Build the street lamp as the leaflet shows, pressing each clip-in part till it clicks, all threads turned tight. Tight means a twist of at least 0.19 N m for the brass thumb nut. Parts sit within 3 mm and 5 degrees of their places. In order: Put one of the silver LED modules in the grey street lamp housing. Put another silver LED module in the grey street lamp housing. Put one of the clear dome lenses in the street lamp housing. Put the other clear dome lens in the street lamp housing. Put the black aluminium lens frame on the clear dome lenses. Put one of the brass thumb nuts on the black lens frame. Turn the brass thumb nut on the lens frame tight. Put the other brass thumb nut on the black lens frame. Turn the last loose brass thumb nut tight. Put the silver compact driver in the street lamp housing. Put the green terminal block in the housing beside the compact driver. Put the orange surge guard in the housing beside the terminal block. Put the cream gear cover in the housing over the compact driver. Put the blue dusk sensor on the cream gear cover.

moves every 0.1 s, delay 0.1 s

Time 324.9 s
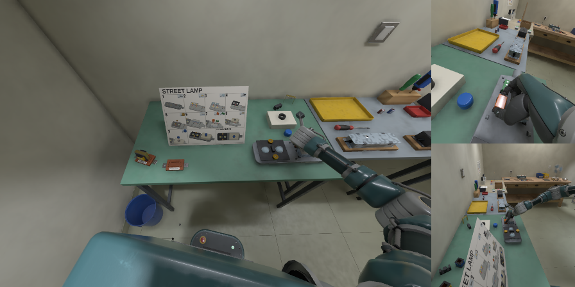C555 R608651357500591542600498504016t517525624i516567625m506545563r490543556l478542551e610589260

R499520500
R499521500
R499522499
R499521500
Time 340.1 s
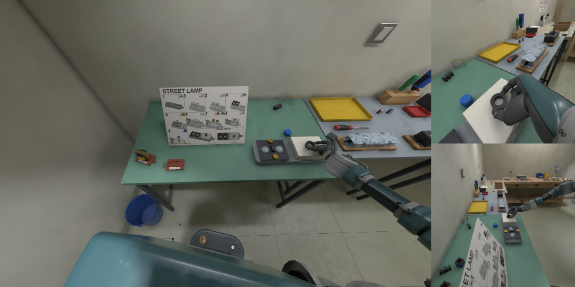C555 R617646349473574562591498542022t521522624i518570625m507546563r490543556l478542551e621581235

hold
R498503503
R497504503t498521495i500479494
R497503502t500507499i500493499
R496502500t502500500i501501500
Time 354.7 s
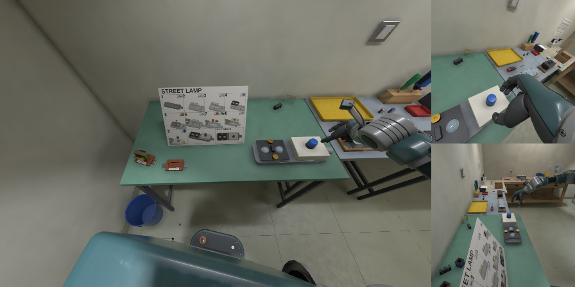C555 R609611335481595526578498563053t515513624i524581626m506580625r490540565l478540557e624561227

R489492487l501500501
R495496495
Rl500499501
hold
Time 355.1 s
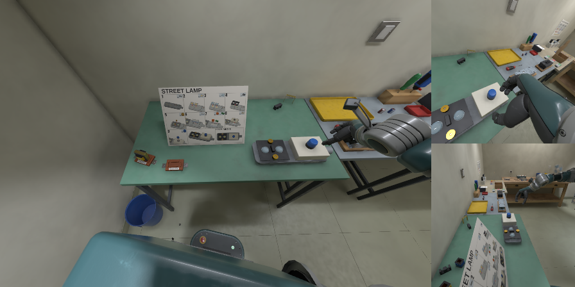C555 R604606329481595526578498563053t515513624i524581626m506580625r490541566l479540559e625558223

hold
hold
hold
hold
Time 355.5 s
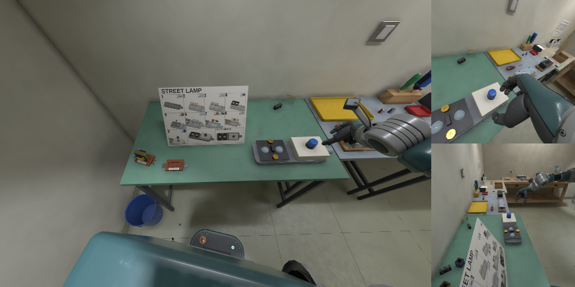C555 R604606329481595526578498563053t515513624i524581626m506580625r490541566l478539559e625558223

hold
hold
hold
hold
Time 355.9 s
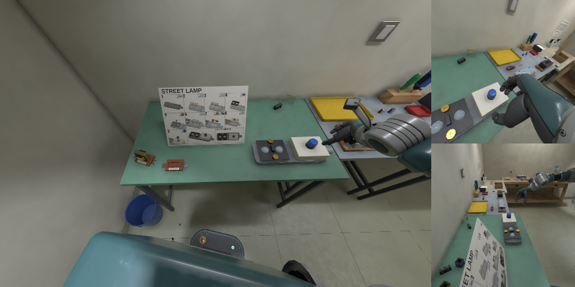C555 R604606329481595526578498563053t515513624i524581626m506580625r490541566l478539559e625558223

done
